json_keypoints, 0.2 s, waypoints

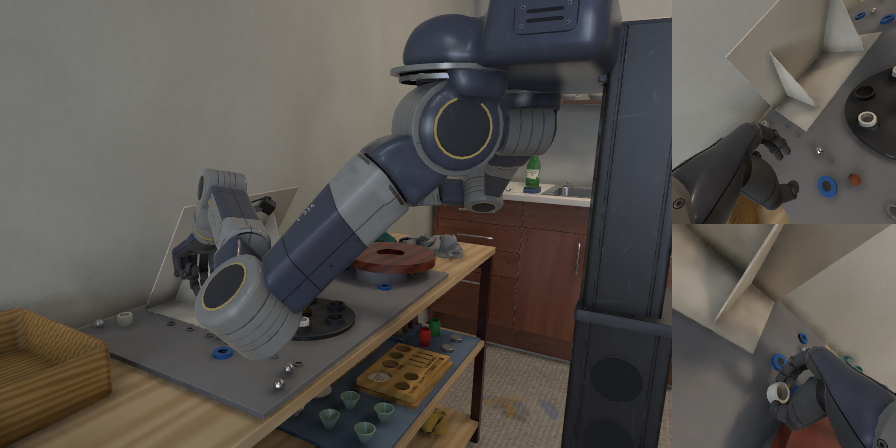R 607 -415 55, -3 -14 -99, 98 -18 0, 24, tips 15 26 124, 24 65 125, 7 66 125, -10 40 61, -21 40 55. L 560 134 138, -1 0 -100, -94 34 0, 38, tips 15 -20 124, 24 -73 125, 6 -73 125, -10 -40 66, -21 -39 60. Base. Camera -110 762 455, 51 -84 -20, -85 -52 1
{"right": {"points": [610.0, -398.9, 173.9, 585.0, -411.4, 55.1, 628.6, -419.4, 55.0], "thumb": [14.9, 26.1, 123.9], "index": [23.6, 64.9, 125.3], "middle": [6.8, 65.9, 125.0], "ring": [-9.9, 40.3, 61.3], "little": [-20.7, 39.8, 55.5]}, "left": {"points": [560.9, 133.8, 258.1, 533.2, 143.5, 138.2, 587.3, 124.0, 137.9], "thumb": [14.6, -20.4, 124.0], "index": [23.9, -73.0, 125.1], "middle": [6.5, -72.9, 125.0], "ring": [-9.9, -40.2, 65.9], "little": [-21.4, -39.0, 59.6]}, "base": [0.0, 0.0, 0.000]}

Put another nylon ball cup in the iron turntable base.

{"right": {"points": [583.5, -357.3, 194.0, 565.5, -370.2, 75.1, 595.6, -375.5, 75.0], "thumb": [15.9, 36.8, 121.1], "index": [23.0, 60.0, 123.7], "middle": [6.5, 60.1, 123.0], "ring": [-9.9, 40.2, 59.2], "little": [-20.1, 40.4, 54.9]}, "left": {"points": [559.8, 134.6, 258.2, 533.1, 143.7, 138.1, 587.3, 124.4, 138.3], "thumb": [14.8, -20.9, 124.3], "index": [23.9, -72.4, 125.0], "middle": [6.4, -72.7, 124.9], "ring": [-10.0, -40.2, 66.1], "little": [-20.8, -39.2, 58.8]}, "base": [0.6, -0.3, 0.000]}
